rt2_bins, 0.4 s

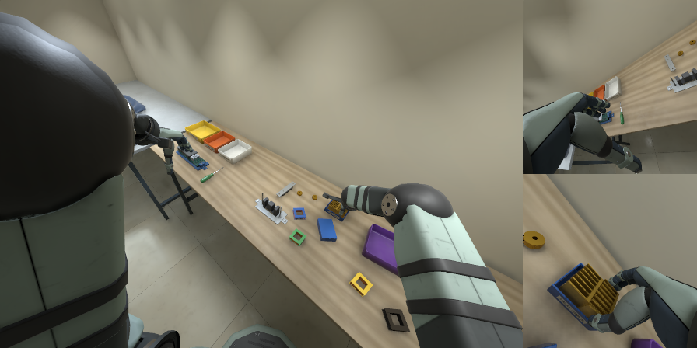R 651 -241 41, 0 1 -100, 86 -51 -1, 45, tips 12 10 105, 20 68 105, 5 68 105, -9 36 48. L 461 321 379, 0 0 -100, -100 0 0, 81, tips 13 10 103, 18 -89 104, 3 -89 105, -11 -90 102. Base. Camera 136 18 684, 71 15 -69, 21 -98 0

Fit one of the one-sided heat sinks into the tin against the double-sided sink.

0 128 128 125 128 128 128 105 126 103 134 129 141 130 128 141 131 128 128 128 128 128 128 128 128 128 0 128 128 128 128 128 128 128 128 128 128 128 128 128 128 128
